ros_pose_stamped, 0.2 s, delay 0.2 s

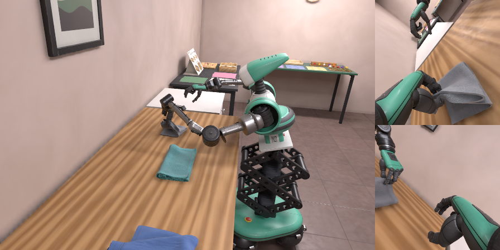R 573 -199 954, 51 17 -85, 80 26 53, 50, tips 15 14 124, 23 79 125, 7 79 125, -10 40 66, -22 39 60. L 653 89 876, 22 -9 -97, 0 100 -9, 7, tips 15 -34 125, 23 -56 125, 6 -55 125, -10 -43 56, -22 -42 51. Base. Camera 215 1651 1540, 18 -90 -39, -98 -21 3
right_pose: {position: {x: 0.5728, y: -0.1986, z: 0.9538}, orientation: {x: 0.563, y: 0.778, z: 0.227, w: 0.160}}
right_gripper: {position: 0.0498}
right_thumb: {thumb_x: 0.0148, thumb_y: 0.0142, thumb_z: 0.1243}
right_index: {index_x: 0.0234, index_y: 0.0788, index_z: 0.1248}
right_middle: {middle_x: 0.0066, middle_y: 0.0792, middle_z: 0.1250}
right_ring: {ring_x: -0.0098, ring_y: 0.0402, ring_z: 0.0659}
right_little: {little_x: -0.0216, little_y: 0.0388, little_z: 0.0596}
left_pose: {position: {x: 0.6535, y: 0.0895, z: 0.8760}, orientation: {x: -0.004, y: 0.993, z: -0.045, w: 0.111}}
left_gripper: {position: 0.0066}
left_thumb: {thumb_x: 0.0149, thumb_y: -0.0341, thumb_z: 0.1250}
left_index: {index_x: 0.0232, index_y: -0.0560, index_z: 0.1251}
left_middle: {middle_x: 0.0056, middle_y: -0.0554, middle_z: 0.1250}
left_ring: {ring_x: -0.0105, ring_y: -0.0427, ring_z: 0.0558}
left_little: {little_x: -0.0220, little_y: -0.0418, little_z: 0.0511}
base: {forward: 0.0000, left: 0.0000, turn_left: 0.000}

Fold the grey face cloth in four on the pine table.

right_pose: {position: {x: 0.5728, y: -0.1984, z: 0.9539}, orientation: {x: 0.563, y: 0.778, z: 0.227, w: 0.160}}
right_gripper: {position: 0.0501}
right_thumb: {thumb_x: 0.0149, thumb_y: 0.0140, thumb_z: 0.1243}
right_index: {index_x: 0.0234, index_y: 0.0789, index_z: 0.1248}
right_middle: {middle_x: 0.0066, middle_y: 0.0793, middle_z: 0.1250}
right_ring: {ring_x: -0.0100, ring_y: 0.0408, ring_z: 0.0651}
right_little: {little_x: -0.0214, little_y: 0.0388, little_z: 0.0597}
left_pose: {position: {x: 0.6553, y: 0.0982, z: 0.8521}, orientation: {x: -0.009, y: 0.993, z: -0.080, w: 0.092}}
left_gripper: {position: 0.0000}
left_thumb: {thumb_x: 0.0174, thumb_y: -0.0571, thumb_z: 0.1167}
left_index: {index_x: 0.0215, index_y: -0.0468, index_z: 0.1219}
left_middle: {middle_x: 0.0054, middle_y: -0.0460, middle_z: 0.1203}
left_ring: {ring_x: -0.0107, ring_y: -0.0431, ring_z: 0.0556}
left_little: {little_x: -0.0216, little_y: -0.0418, little_z: 0.0511}
base: {forward: -0.0002, left: 0.0000, turn_left: 0.000}
